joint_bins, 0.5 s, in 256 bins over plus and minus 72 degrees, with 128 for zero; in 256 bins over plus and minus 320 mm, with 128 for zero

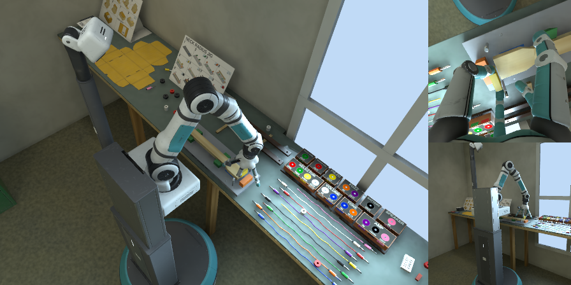R joints 25 20 130 14 33 -53, 422 -128 101, 2 14 -99, 96 28 6, 50, tips 0 -28 147, 89 -29 145, 25 33 150, -17 24 146, -100 -33 140. Torso joints 754. Base. Camera -333 -663 1446, 44 44 -78, 73 -68 3

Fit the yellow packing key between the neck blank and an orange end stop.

128 128 128 128 128 128 66 128 128 128 128 128 128 130 131 128 128 128 128 128 128 128 128 128 128 128
